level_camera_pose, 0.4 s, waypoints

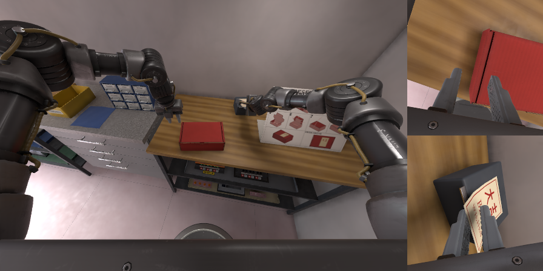R 263 525 681, -1 62 79, 0 -79 62, 15. L -142 461 484, 5 98 20, 100 -5 1, 36. Base. Head 0 50. Camera 622, 0 77 64, 100 0 0
R566631420499562579500421562015 L464615371505598520600495501036 B500500500 E500500

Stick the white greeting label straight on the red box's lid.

R566631420499562579500421562006 L464615371505598521600495501036
